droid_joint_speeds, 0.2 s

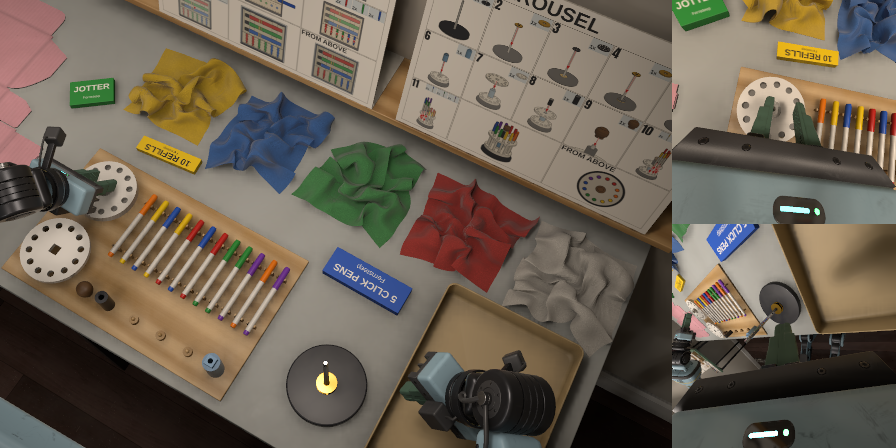R joints 122 31 -80 63 -65 88 -142, 625 -159 170, -10 51 -86, -11 -86 -50, 0. L joints 138 73 -119 99 67 -47 45, 608 482 72, 61 8 -79, 13 -99 0, 28. Torso joints 353. Base. Camera 406 -198 1163, 33 26 -91, 62 -79 0

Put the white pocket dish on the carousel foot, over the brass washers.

[0.02, 0.00, 0.00, 0.00, 0.00, 0.01, 0.01, 1.00, 0.22, -0.01, -0.26, -0.10, 0.08, 0.08, 0.01, 0.75, -0.008, 0.000, 0.000, 0.00]
